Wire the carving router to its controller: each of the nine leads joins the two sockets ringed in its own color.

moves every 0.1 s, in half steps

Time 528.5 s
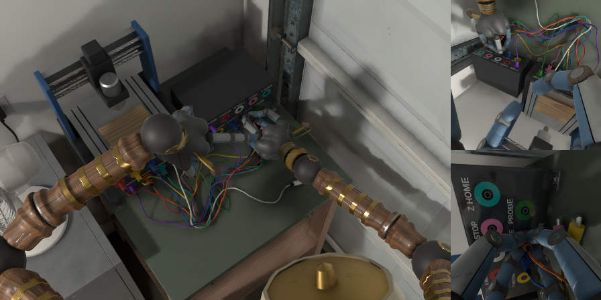C560 R510862486445528579455569444008t500489679i513498678m501516679r486501678e617823354 L474792422514588545505544411032t500526663i646500658m500474663r354500657e381761336

R482506523495496504500
R484506524501490508500 L501500502
R485508526510488513500
R483510525514496516500
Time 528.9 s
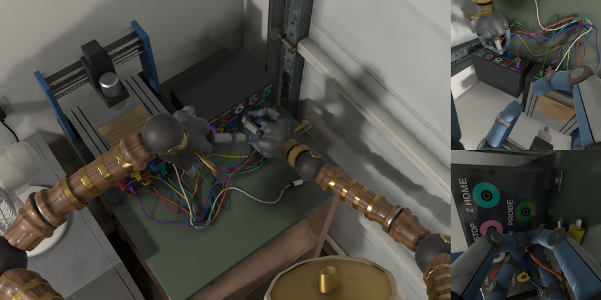C560 R510862486442528577457569442008t500490678i512498678m502517679r487502677e619818357 L474792422514588545505545411032t500526663i646500658m500474663r354500657e381761336

R481512521514508516500
R478512520507512512500
R478508520500512509500
R479506522500504511500
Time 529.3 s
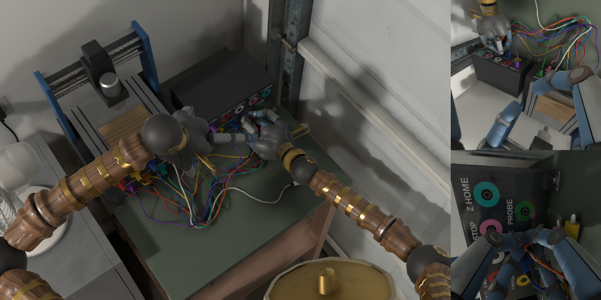C560 R510863486448527581453570446007t500489678i513496678m502516678r487502677e614825353 L474792422514588545505544411032t500526663i646500658m500474663r354500657e381761336

R482506523502494510500
R484506524501492508500
hold
hold
